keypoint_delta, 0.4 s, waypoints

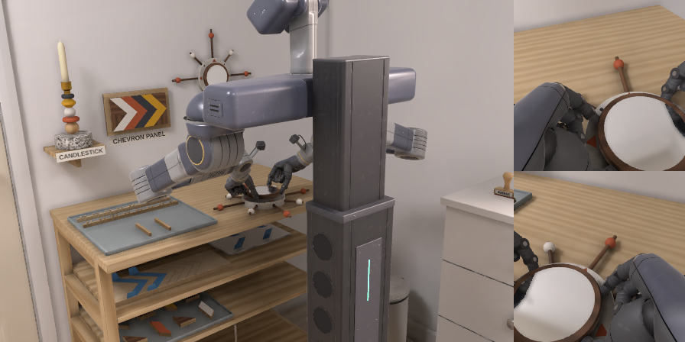R 47 541 1666, -43 85 -32, -60 0 80, 32, tips 13 15 124, 14 80 125, 6 44 69, -10 41 61, -21 40 55. L -39 540 1602, 42 85 32, 61 0 -80, 32, tips 12 -15 124, 14 -80 125, 6 -44 69, -10 -41 62, -21 -40 56. Base. Camera 580, -1 27 96, 100 3 0

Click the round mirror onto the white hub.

R503504503497499504503499496t504504500i501497500m500500499r500500499l500500500 L497502499498500504503500497t504498500i500503500m500500500r499500499l500500500 B500500500
